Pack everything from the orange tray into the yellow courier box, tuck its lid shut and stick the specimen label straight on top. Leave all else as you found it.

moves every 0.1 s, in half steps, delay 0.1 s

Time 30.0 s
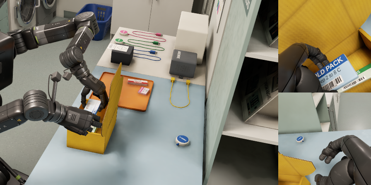C531 R479684507524567570594500467030t515524624i523569625m507570625r490540566l479539559e374689477 L481712568502600500402502521051t516493624i524427625m507427625r490457556l478459551e463658653

L498496496
hold
hold
L506514503500498498500
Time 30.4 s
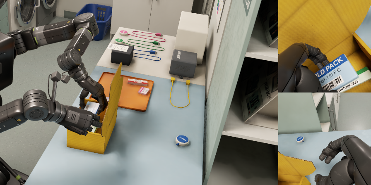C531 R479684507524567570595500467030t515524624i523569625m507570625r490540566l479539559e374689477 L480712565502600500402502520051t516493624i524427625m507427625r490457556l478459551e463658650

L511536505
L509570505
L504590504
L500592502e513546489
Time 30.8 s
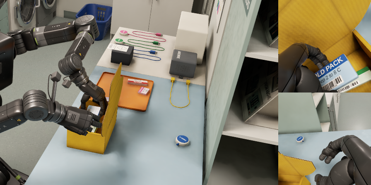C531 R479684507524567570594500467030t515524624i523569625m507570625r490540566l479539559e374689477 L482719566502600500402502519051t516493624i524427625m507427625r490457556l478459551e464661650

L498576502e509536491
L496552502e505524491
L498532502e503518494
Le502510496
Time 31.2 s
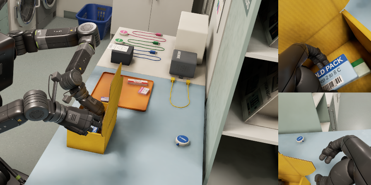C531 R480684507524567570594500467030t515524624i523569625m507570625r490540566l479539559e375689477 L482735566502600500402502519051t516493624i524427625m507427625r490457556l478459551e466669648

L498506502
hold
hold
hold
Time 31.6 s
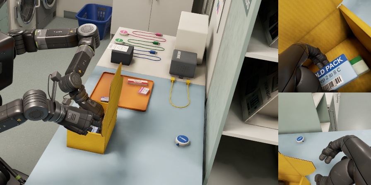C531 R479684507524567570595500467030t515524624i523569625m507570625r490540566l479539559e374689477 L482737566502600500402502519051t516493624i524427625m507427625r490457556l478459551e466670648

L500500502500502500500t500487500i499507499m499506499
Lt500497500i500502500m500502500
Lt500501500i500499500m500499500
L498494502500498498500t500501500i500498500m500498500
L498472502t500501500i500498500m500498500
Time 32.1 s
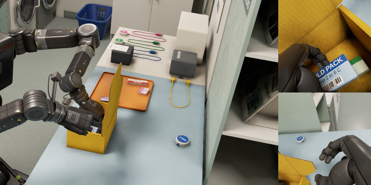C531 R479684507524567570595500467030t515524624i523569625m507570625r490540566l479539559e374689477 L482737566502600500402502520053t516495624i524426625m507427625r490457556l478459551e466670648

L496442502t500502500i500497500m500497500
Re502502502 L496410502500500500500t500505500i500491500m500491500r500501502l500501501e489454509
L495396509t499502500i500490500m500489500r501504503l501503503e485448514
L497402532500494500500t499499500r500501505l501502505e485452532
